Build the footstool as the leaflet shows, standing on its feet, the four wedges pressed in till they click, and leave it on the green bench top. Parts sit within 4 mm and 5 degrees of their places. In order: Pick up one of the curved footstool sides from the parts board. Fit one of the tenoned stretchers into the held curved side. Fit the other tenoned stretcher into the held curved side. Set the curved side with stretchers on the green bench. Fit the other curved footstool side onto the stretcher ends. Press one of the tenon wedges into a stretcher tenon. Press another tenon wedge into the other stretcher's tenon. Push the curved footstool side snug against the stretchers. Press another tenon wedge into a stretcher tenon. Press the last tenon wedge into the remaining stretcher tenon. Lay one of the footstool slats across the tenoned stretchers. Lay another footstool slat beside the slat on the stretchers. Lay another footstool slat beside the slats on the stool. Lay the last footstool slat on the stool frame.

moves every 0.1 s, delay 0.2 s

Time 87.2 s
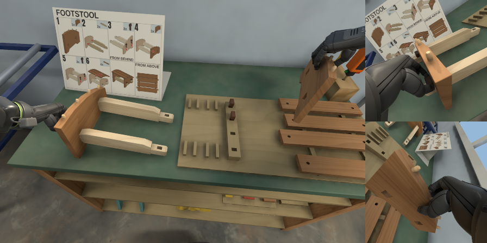C552 R601574358511597524410499544012t512523605i519549605m505548605r491536547l482535543e625543263 L421606330523597496486499401010t513476604i513447605m506462552r491464547l482465543e373552238 E496551

L499511498
L499513498499500500500
Ri500494498m499488494 L499513498
L499512498
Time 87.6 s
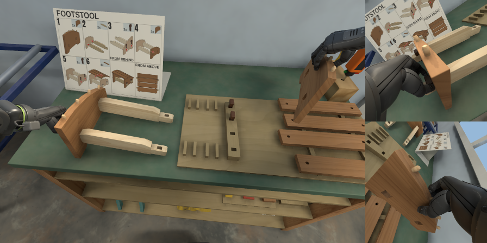C552 R601574359511597524410499544012t512523605i519549605m505548605r491536547l482535543e625543263 L421608331523597497486500401009t514476604i513447605m506462552r491464547l482465543e373552239 E496551

hold
hold
hold
L500505498
L500502498
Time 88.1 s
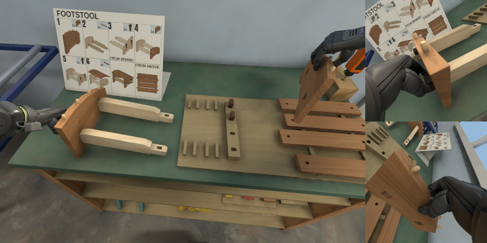C552 R601574359511597524410499544012t512523605i521549605m505548605r491536547l482535543e625543264 L421610331523597496486499401009t514476604i513447605m506462552r491464547l482465543e373552240 E496551

L500499498
L500496498
hold
Rt501521493
hold
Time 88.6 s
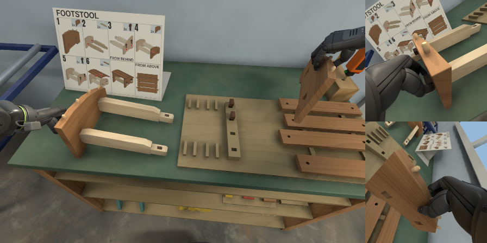C552 R601574359511597524410499544012t512523605i521549605m505548605r491536547l482535543e625543263 L421609330523597496486499401010t514476604i513447605m506462552r491464547l482465543e373552239 E496551

hold
L499499498
hold
L499499498
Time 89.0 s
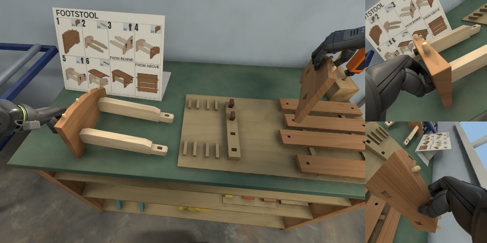C552 R601574358511597524410499544012t512523605i521549605m505548605r491536547l482535543e626543263 L421608330523597496486499401010t514476604i513447605m506462552r491464547l482465543e373552238 E496551

L499499498
L499498498
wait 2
Rt502522493i498493498
hold
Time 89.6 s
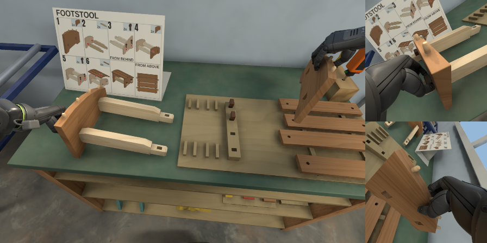C552 R601574358511597524410499544012t512523605i521549605m505548605r491536547l482535543e626543263 L421608330523597496486499401010t514476604i513447605m506462552r491464547l482465543e373552238 E496551

hold
L499503497t501481494i503519493
Lt500499500i500501500
L498494498t500501500i500499500
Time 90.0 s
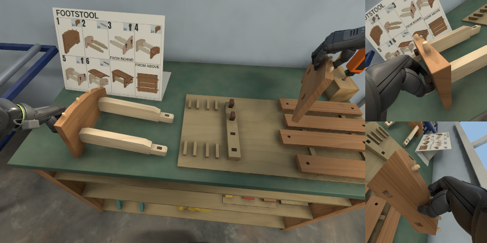C552 R601574358511597524410499544012t513524605i520549606m505548605r491536547l482535543e626543263 L421608330523597496486499401009t514476604i513446605m506462552r491464547l482465543e373552238 E496551

L497481498t500501500i500499500
L496470499t500501500i500498500
L496468499t500501500i500498500
L497477498t500507500i500492500m500501504r500500502l500500501
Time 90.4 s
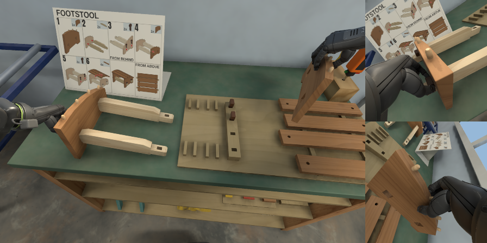C552 R601574358511597524410499544012t513524605i520549606m505548605r491536547l482535543e626543263 L421606330523597496486499401014t513479605i513445605m506462552r491464547l482465543e373552238 E496551

Lt500506500m500501505r500501503l501502503
L498496498m500500505r500502506l501502504
Lm499500505l500501502
Lm499500505r500500503l500500501
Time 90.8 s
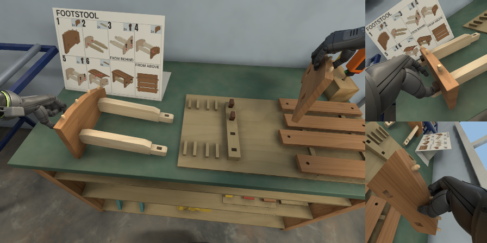C552 R601574358511597524410499544012t513524605i520549606m505548605r491536547l482535543e625543263 L420598330523597496486499401021t513484605i513438605m506463556r491465549l482466544e373551237 E496551

Lr500500502l500500501
Li500499500m500500502
Lt500506501i501492501m500499510
Lt499515501i503485501m499491527l500500501
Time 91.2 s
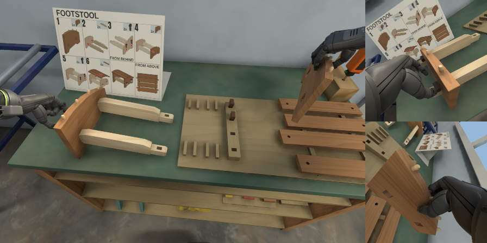C552 R601574358511597524410499544012t513524605i520549606m505548605r491536547l482535543e625543263 L420597330523597496486499401023t513485605i513436605m505463561r491466553l482467547e373551237 E496551

Lt500521499i504479499m499467539r500500501
Lt500518498i505485499m500450531l500500501
Lt500511498i504490498m501461515l501500501
Li503496499m501477502
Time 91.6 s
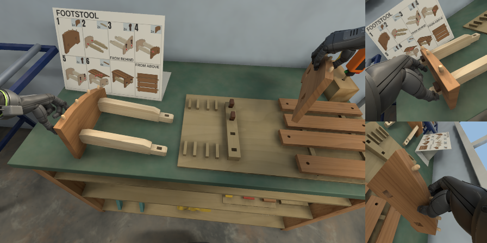C552 R601574358511597524410499544012t513524605i520549606m505548605r491536547l482535543e625543263 L420597330523597496486499401050t512499606i516421606m504454591r491466554l482467548e373551237 E496551

Rt500521493i499492497 Lm501491499l501500501
Ll500500501
L498496500501502501500t500495501i500506501m500507500
L495488504502506502500t500490501i500512501m500513500
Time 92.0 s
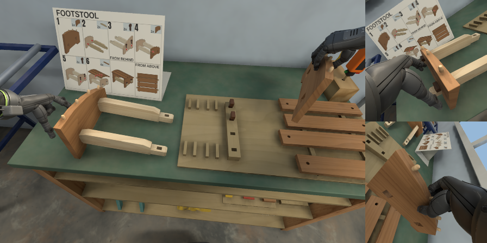C552 R601574358511597524410499544012t513524605i520549606m505548605r491536547l482535543e625543263 L420597330523597496486499401081t512510603i520411604m505412605r491466555l482467549e373551237 E496551

L492478509503511503500t500487500i500513500m500512500
L489469513504516504500t500495501i500501500m500501500
L489463516505519505500t501482500i500507501m500507500r500500499l500500499
L491462515506521506500t500496500i500504500m500504500r500500501l501500500
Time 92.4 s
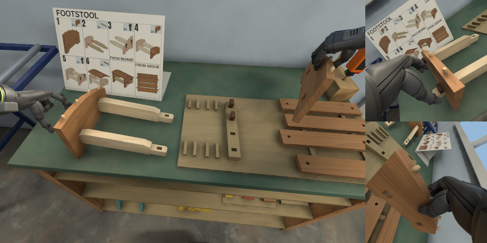C552 R601574358511597524410499544012t513523605i520549606m505548605r491536547l482535543e625543263 L419594332520598496481500402065t513500605i520423605m505422605r491466555l482467550e373550238 E496551

L495463514506522506500t500490500i500506500m500506500r500500499l500500499
L499464512506522507500t500505499i500497499m500501500r500500501l500500501e510488538
L503466512506522507500i500499500
L506468511506522507500m500499500
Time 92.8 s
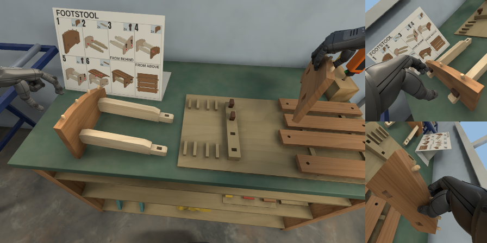C552 R601574358511597524410499544012t513523605i520549606m505548605r491536547l482535543e625543263 L416582338513599498459504409051t513490605i520428606m505427605r491466555l482467550e374548243 E496551

L510471509505523507500t500502500i500501500
L514474508505523507500
L518477506505523507500
L522481505505522507500
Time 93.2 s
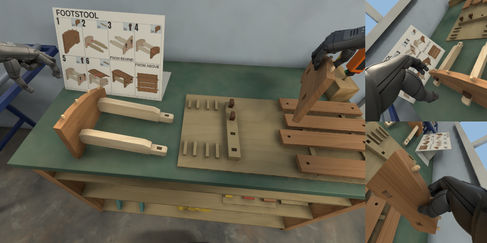C552 R601574358511597524410499544012t513523605i520549606m505548605r491536547l482535543e625543263 L417571342505600502437505423055t513494604i520427606m505427605r491466556l482467550e376544251 E496551

L525486503505522507500
L527493501504522506500
L526501499504523506500
L524510497504523506500e516498530
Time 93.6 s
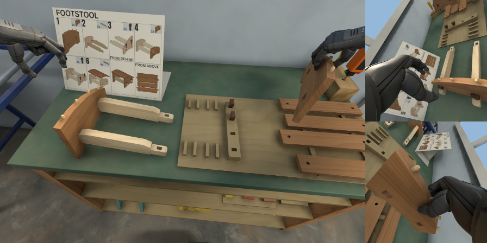C552 R601574358511597524410499544012t513523605i520549606m505548605r491536547l482535543e625543263 L424564345498600507419502442055t513495605i520427605m505427605r491466556l482467550e380541258 E496551

L519517496504523507500
L513522494504522507500
L506526494504522507500
L500528493504522506500
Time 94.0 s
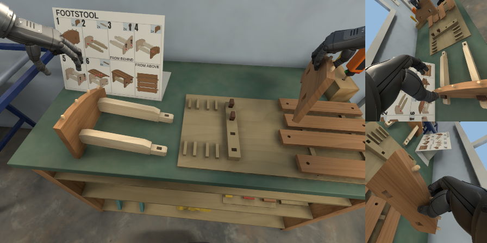C552 R601574358511597524410499544012t513523605i520549606m505548605r491536547l482535543e625543263 L432565345493599513406498465055t513495605i520427605m505427605r491466556l482467550e382541264 E496551

L495528494504523506500
L491527494504523506500e508505514
L489524494504521506500e508499513
L490519495504517505500
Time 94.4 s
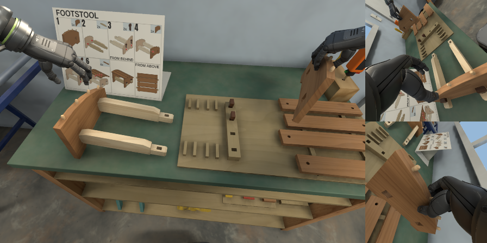C552 R601574358511597524410499544012t513523605i520549606m505548605r491536547l482535543e625543263 L433574344489597520401491490055t513495605i520427605m505427605r491466556l482467550e383543265 E496551

L492513496503512504500
hold
hold
hold
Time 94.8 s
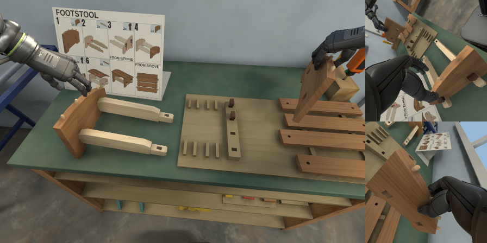C552 R601573358511597524410499544012t513523605i520549606m505548605r491536547l482535543e625543263 L430580343489596527402485511055t513495605i520427605m505427605r491466556l482467550e382543265 E496551

hold
L499511498t500497500i500502500m500503500
L498522498t500495500i500504500m500505500
L498531498i500505500m500505500
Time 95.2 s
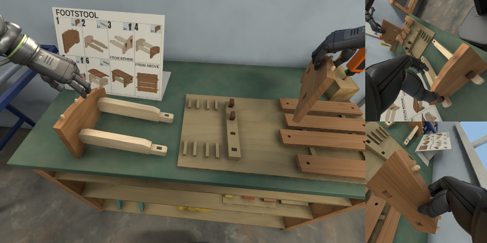C552 R601573358511597524410499544012t513523605i520549606m505548605r491536547l482535543e625543263 L430581343488595527402484513055t513494605i520427605m505427605r491466556l482467550e383543265 E496551

L498533498t500495500i500505500m500505500
L499529497t500496500i500505500m500505500e508508515
L499524497t500496500i500505500m500505500
L499517497t500496500i500505500m500505500
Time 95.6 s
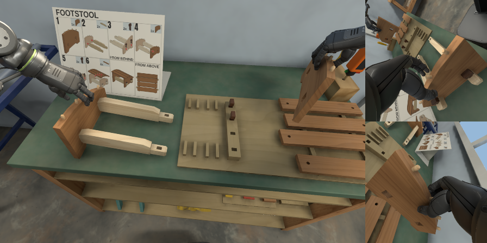C552 R601573358511597524410499544012t513523605i520549606m505548605r491536547l482535543e625543263 L429591343488596527402484513043t513489605i520433605m505433605r491466556l482467550e382546265 E496551

L499512498t500496500i500505500m500505500
L499507498t500496500i500505500m500505500
Lt500496500i500505500m500505500
Lt500496500i500506500m500505500
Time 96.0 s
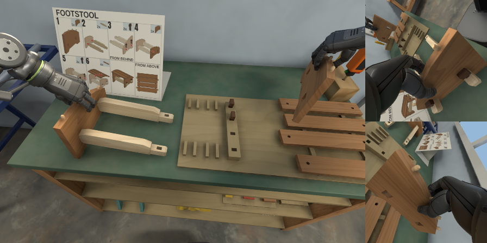C552 R601574358511597524410499544012t513523605i520549606m505548605r491536547l482535543e625543263 L429596343488596527402484513032t513484605i520439605m505440605r491466556l482467550e382547264 E496551

Lt499495500i500506500m500505500
Lt499495500i500506500m500505500
Lt500495500i500506500m500505500
Lt500495500i500506500m500505500
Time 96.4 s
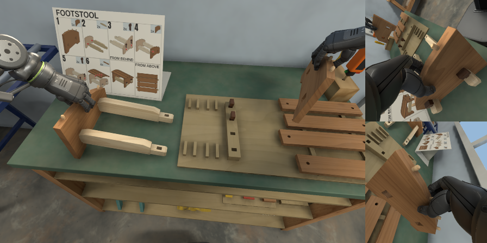C552 R601574358511597524410499544012t513523605i520549606m505548605r491536547l482535543e625543263 L429597343488596527402484513021t513479605i520446606m505446605r491466556l482467550e382548264 E496551

Lt500500499i500501500m500505500
Lt501492498i499504498m500503498r500500499l501500499
Lt502484495i499507497m500505496r500500497l501500498
Lt502478493i498510496m500508495
Lt502480493l500500498
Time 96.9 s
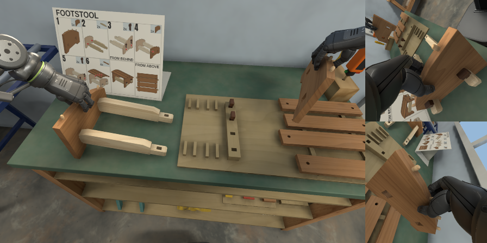C552 R601574358511597524410499544012t513523605i520549606m505548605r491536547l482535543e625543263 L429597343488596527402484513015t512478604i520450606m505450606r491466556l482467550e382548264 E496551

Lr500500498l500500498
Lr500500498
Lr500500498l501500498
hold
R494496497 L498501498r500500498l500500498
R484490495500498500500 L496501498500500498500
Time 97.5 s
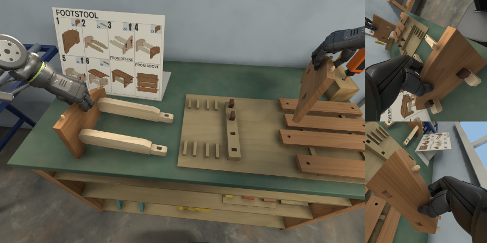C552 R601574358511597524410499544012t513523605i520549606m505548605r491536547l482535543e625543263 L429597343488596527402484513013t513475604i519450605m506450605r492467551l482467546e382548264 E496551

R469482494501497500500 L493502498500500496500
R452477493503495499500 L490503499499500493500r500499498l500499498
R439475493504494499500 L486504499499500490500
R432477493504493499500 L484504499499500489500
